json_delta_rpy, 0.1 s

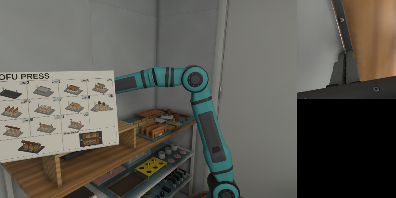R 574 481 75, -12 -3 -99, -97 -21 12, 3. Base. Camera -343 889 489, 73 -65 -22, -66 -75 1

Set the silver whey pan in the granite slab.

{"arm": {"position": {"x": -0.2, "y": -0.5, "z": -2.4}, "grip": 0.00}}
